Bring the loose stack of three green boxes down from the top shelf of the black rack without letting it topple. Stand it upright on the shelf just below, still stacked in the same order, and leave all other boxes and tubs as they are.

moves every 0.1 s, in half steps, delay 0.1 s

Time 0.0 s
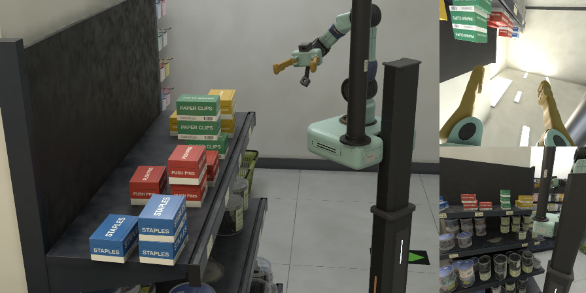C520 R550608714455507411588486454100e605575735

hold
R500506500
R500520500e500518500
R500536500e500536500
R500546500e498544501
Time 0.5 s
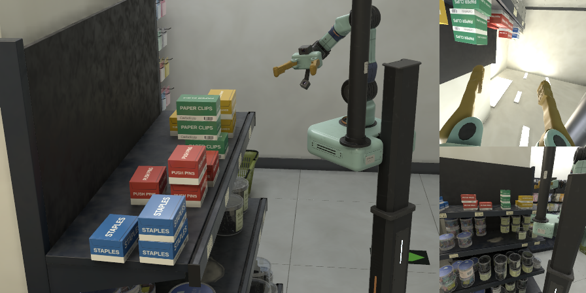C520 R550610714455507411588486454100e604576735

R500550500e497542504
R501546502e497542504
R501536502e503542496
R500520500e507536492
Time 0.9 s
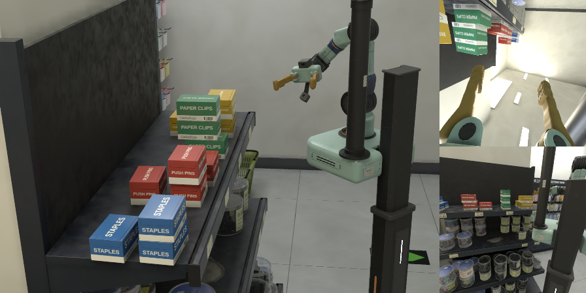C520 R550621714455507411588486454100e604586736

hold
hold
hold
hold
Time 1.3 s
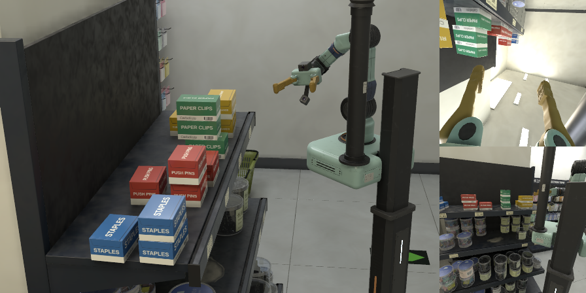C520 R549623714455507411588486454100e605590735

hold
R499504498505496502500
R497506495513492505500
R494510487526486508500
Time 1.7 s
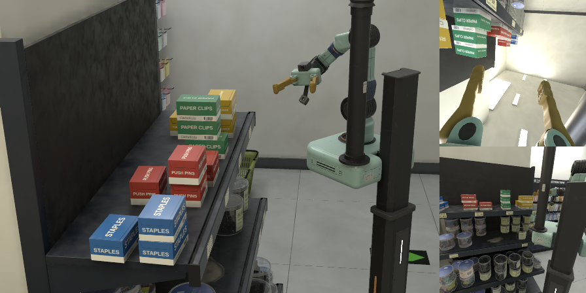C520 R549623713457509410589489456100e605590735

R490516483539478513500
R486518480546474518500
R482518480550472523500
R480516476553470524500
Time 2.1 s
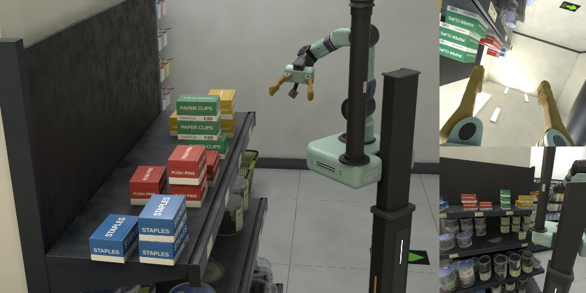C520 R547627709470532410595510471100e605590736

R479516474552470526500
R478516473551472529500
R476518473552472531500
R476518473553472533500
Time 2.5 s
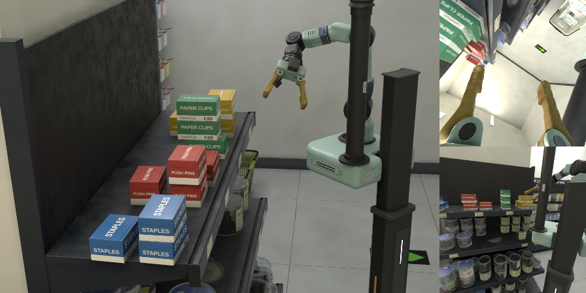C520 R542630703480560423594535502100e604590737

R474520473553472533500
R472518473552472535500
R469518472551472538500
R467516471548472541500
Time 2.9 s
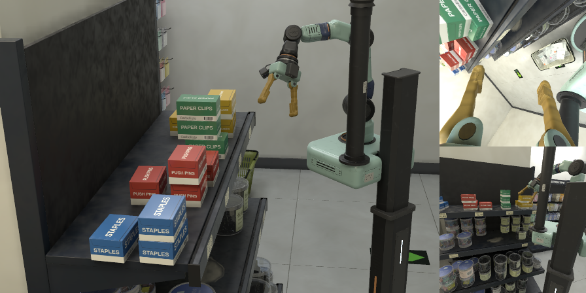C520 R536634697476581446578549538100e601590737

R466514470548472541500
R464512471548470541500
R463512469546468542500
R462512467546466542500
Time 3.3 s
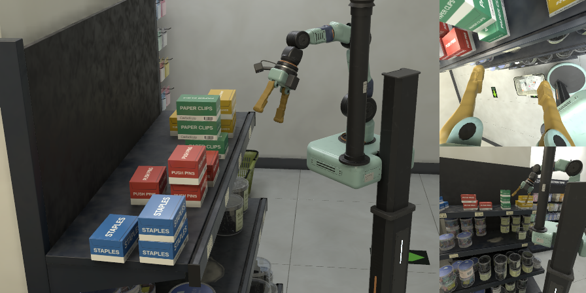C520 R529637690459586470550549571100e598590734

R463512464548466541500
R462514467550466541500
R463514469552468540500
R466512470547470535500
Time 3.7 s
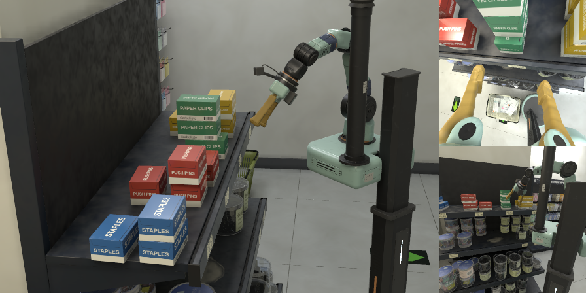C520 R522640684442580485520532592100e593592728

R471510472543472531500
R479506479531480523500
R488504488518488514500
R494502496508494507500
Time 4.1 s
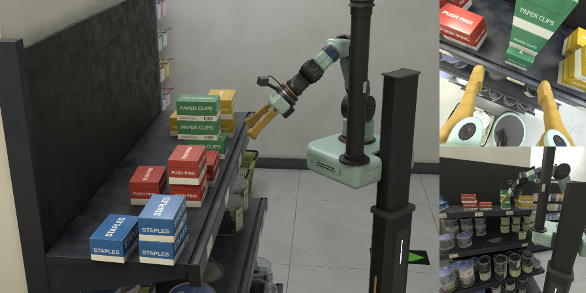C520 R515642677426567495496503600100e590594720

hold
R500500500
R500498500500500500500
hold
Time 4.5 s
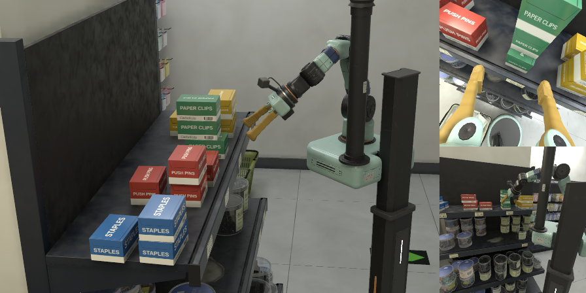C520 R515642677425566495494500600100e590595719

hold
R496506502
R487514501500502500500
R471526505501508502500
R457534507500516504500
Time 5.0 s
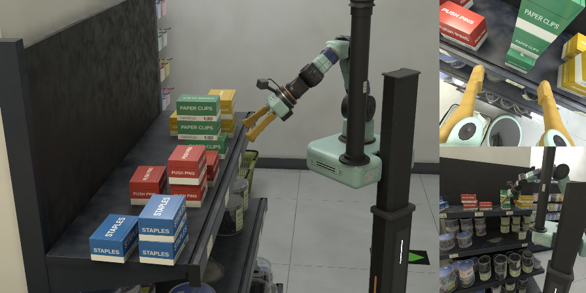C520 R514644677425566496495500600100e589595719

R444534509501522506500
R437532512501524506500
R435526513501520506500
R437518512500512504500
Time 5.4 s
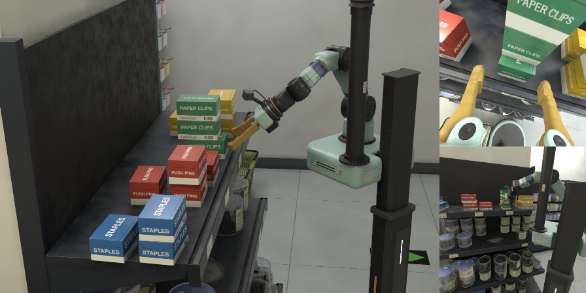C520 R502651678423563508509500600100e581602711

R448512511
R458508509
R465506505
R471506505
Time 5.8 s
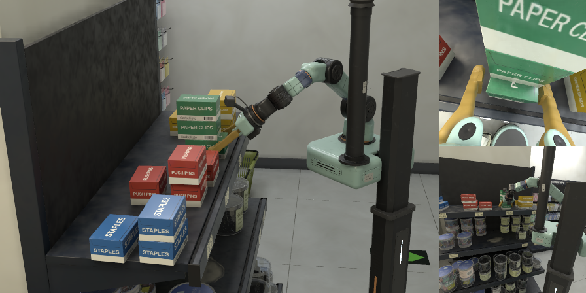C520 R490654680423562512515500599100e573609708

R478504504
R484502503
R492500502
hold
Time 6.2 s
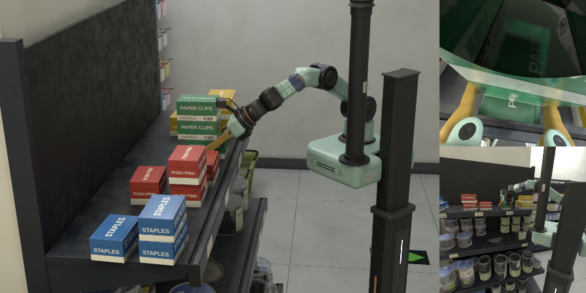C520 R485655681422562512515500599100e569613708

hold
R500500500500500500465
hold
hold
hold
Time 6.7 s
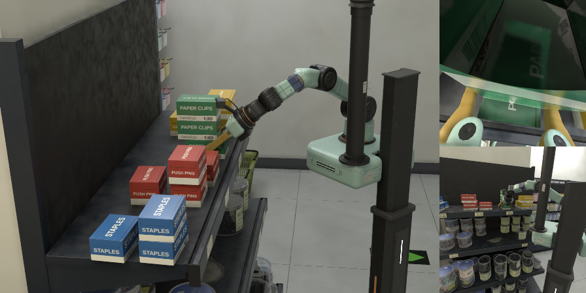C520 R485656681422562512515500599100e569613708

hold
hold
hold
hold
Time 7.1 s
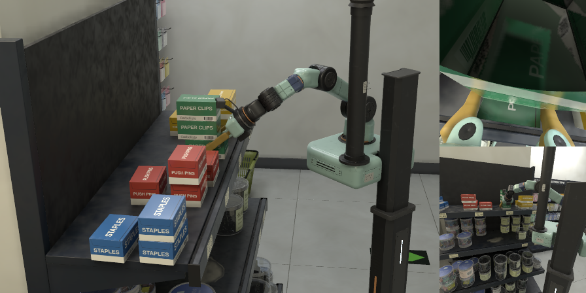C520 R485656681422562512515500599075e569613708

R500498500
R500494500
R500490500
R502480499
R503472501
R505472502
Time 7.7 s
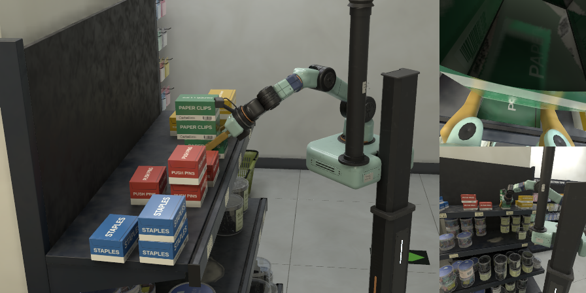C520 R484655681423563512515500599075e569613708

R508472503
hold
hold
hold
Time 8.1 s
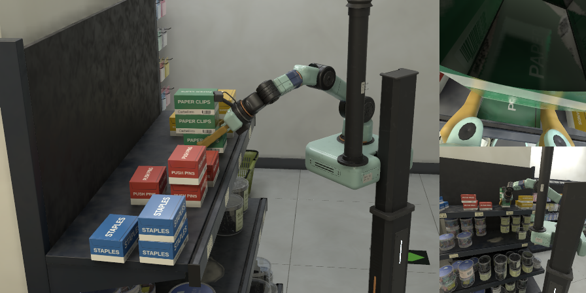C520 R484651680423563512515500599075e570612708

hold
hold
R513488505499500503500
R519482507
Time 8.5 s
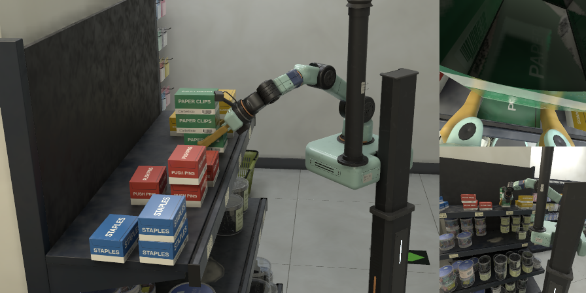C520 R484651681423562512515500599075e570612708

R530470508501496502500
R541462507501492502500
R551458500501484502500
R556460496501476502500
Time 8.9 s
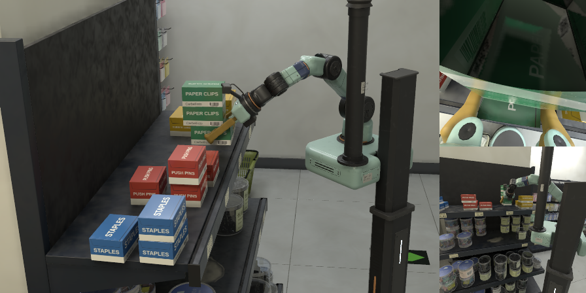C520 R490645681422562508510500600075e574606711

R555464490500472500500
R552468484500470500500
R547474478498468501500
R543480473498468501500
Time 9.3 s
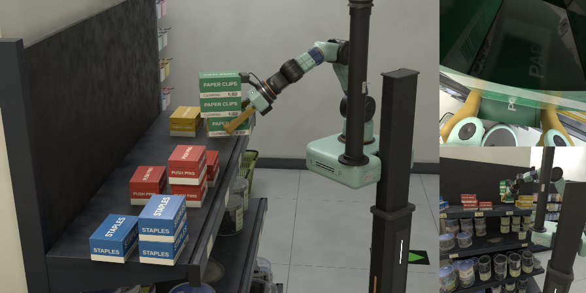C520 R501638679422561491488499599075e584597718

R538486469500468500500
R539488466500468500500
R542486467500468500500
R543484469498466501500
